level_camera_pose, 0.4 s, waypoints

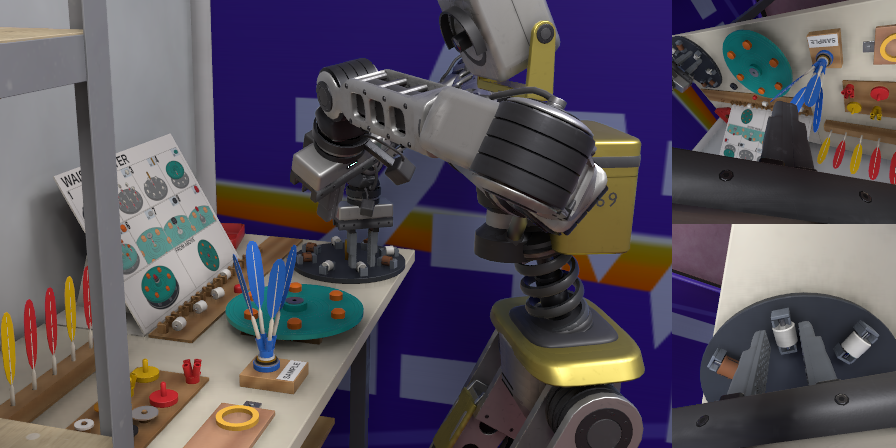R 57 544 1610, 0 100 0, -96 0 -29, 28. L -8 291 1070, -12 82 56, -70 33 -63, 0. Base. Camera 582, 0 28 96, 100 -1 0
R514636653500600500404500471028 L498573518488582556430533437000 B500500500

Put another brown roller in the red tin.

R515628653500600500406500466028 L498573517
